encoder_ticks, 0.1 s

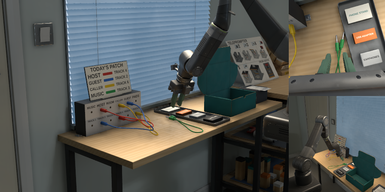R joints -24 51 98 -43 16 71, 604 147 86, 37 -4 -93, -10 -99 0, 30. Torso joints 438. Base. Camera -649 1479 552, 72 -65 -23, -67 -74 -1
1773,2631,3163,1555,2227,2851,30,438,0,0,2048

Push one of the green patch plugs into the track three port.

1781,2658,3132,1573,2226,2820,14,438,0,0,2048
